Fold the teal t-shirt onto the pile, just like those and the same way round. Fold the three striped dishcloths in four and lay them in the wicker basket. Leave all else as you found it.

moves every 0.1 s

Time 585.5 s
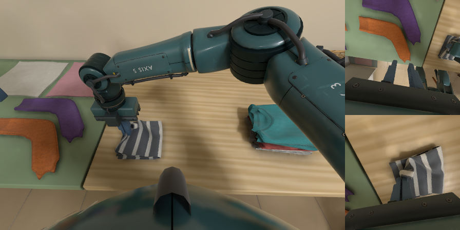C547 R463600325506600500600494493002e531525310 L406554316500600500599500489028e366523257 E500548

R497500500500500500516
R495500500
R495499500500500500513
R495499500
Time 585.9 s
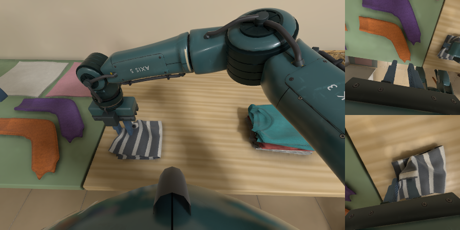C547 R461600325506600500600494493026e529525309 L406554316500600500599500489028e366523257 E500548

R495500500
R494500500
R493500500
R492500500
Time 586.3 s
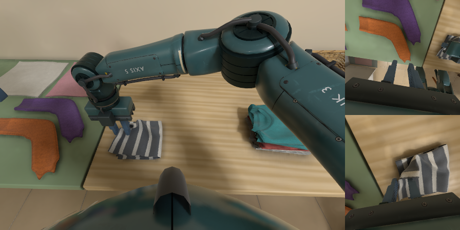C547 R459599325506600500600494493026e527526308 L406554316500600500599500489028e366523257 E500548

R492500500
R492500500
R492500500
R492496500
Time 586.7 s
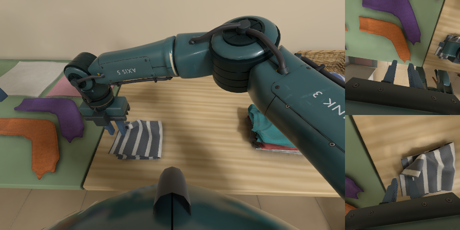C547 R455599325506600500600494493026e523527307 L406554316500600500599500489028e366523257 E500548

R492491500
R493485500
R495481500
R497479500
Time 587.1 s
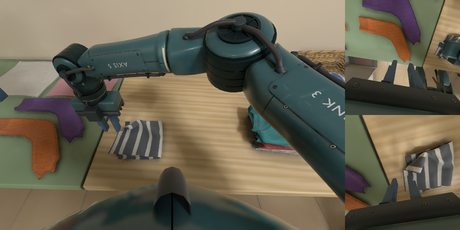C547 R453594325506600500600494493026e521525306 L406554316500600500599500489028e366523257 E500548

R498480500
R499487500
hold
hold
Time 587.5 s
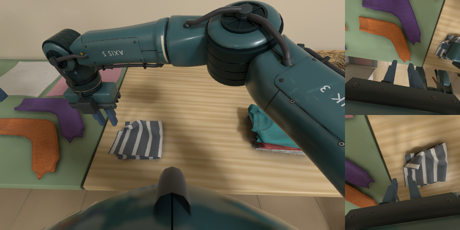C547 R452588325506600500600494493026e521522305 L406554316500600500599500489028e366523257 E500548

hold
R500501499500502500500
R501500498501504500500
R501500498501507500500
R502499498501510501496
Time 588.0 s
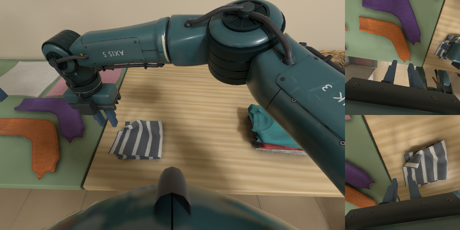C547 R452588325506600500599494487026e521521305 L406554316500600500599500489028e366523257 E500548

R502499496502513501500
R503499495502515501497
R503500495502515502500
R503500496502515502500
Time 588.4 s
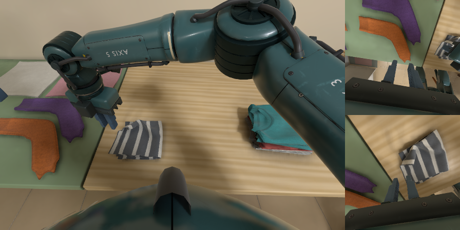C547 R453588323504600502594497467020e524519306 L406554316500600500599500489028e366523257 E500548

R504500496502516501500
R503500496502516501496
R504500496502516502500
R504500496502516502500
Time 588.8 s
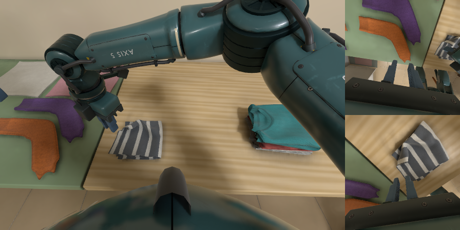C547 R455588321503600504584500446016e526517307 L406554316500600500599500489028e366523257 E500548

R504499497502516501500
R504499497502516501497
R504500497502516502500
R505501497502515502500
